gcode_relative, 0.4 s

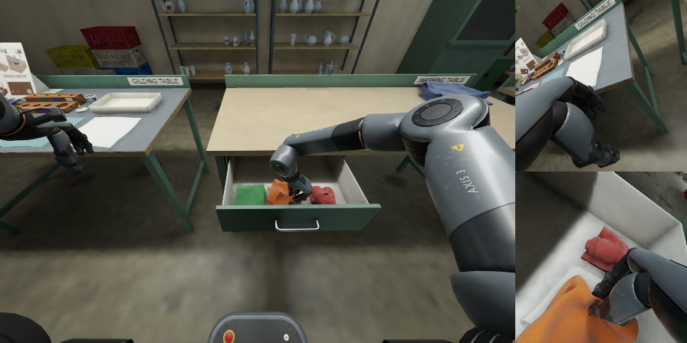R 566 -152 671, 10 17 -98, -7 -98 -17, 3, tips 17 32 125, 24 51 125, 6 53 125, -13 48 121. L 480 469 940, 0 1 -100, -90 -44 -1, 54, tips 17 -11 124, 27 -82 125, 6 -82 125, -16 -82 121. Base. Head 0 45. Camera 131 0 1236, 71 0 -71, 0 -100 0

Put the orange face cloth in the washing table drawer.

T1 G91 G1 X-0.1 Y4.0 Z22.2 A-1.0 B0.0 C0.0 S0.0
